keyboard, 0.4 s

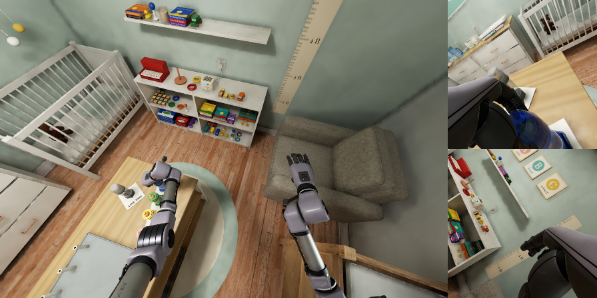R 315 637 249, 29 82 49, -19 -45 87, 96, tips 15 -12 123, 26 105 124, 5 106 125, -16 106 122, -40 102 103. L -403 857 269, 0 100 0, 100 0 3, 48, tips 15 -13 124, 23 -76 125, 5 -76 125, -12 -43 55, -28 -40 51. Base. Camera 1800, 0 87 49, 100 0 0

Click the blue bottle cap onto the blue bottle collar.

L> a1 r27 w3 e2 z3 thumb -1 2 0 index 0 -4 0 middle 0 -4 0
